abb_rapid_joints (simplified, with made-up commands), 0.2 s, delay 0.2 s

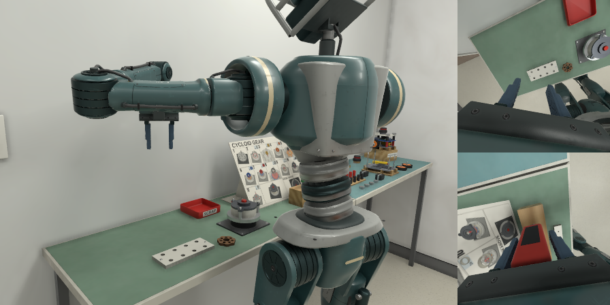R joints 81 65 -97 83 -92 74 -87, 475 -429 158, -1 0 -100, -97 -26 1, 60. L joints 88 80 -76 126 97 -100 27, 341 331 325, 0 0 -100, -34 -94 0, 52. Torso joints 502. Base. Camera -599 629 503, 85 -48 -20, -49 -87 2
T_ROB_R: MoveAbsJ [80.7,65.0,-97.4,82.9,-91.8,74.2,-86.6], v10, fine, tool0;
T_ROB_R: g_MoveTo 60.4;
T_ROB_L: MoveAbsJ [87.6,80.0,-75.5,125.9,96.8,-100.0,26.5], v10, fine, tool0;
T_ROB_L: g_MoveTo 52.3;
Set_torso [501.6];
Set_base [0.0,0.0,0.0];

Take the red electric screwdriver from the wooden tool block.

T_ROB_R: MoveAbsJ [80.7,64.9,-97.4,83.0,-91.8,74.1,-86.1], v10, fine, tool0;
T_ROB_R: g_MoveTo 21.2;
Set_base [0.0,-0.1,0.0];
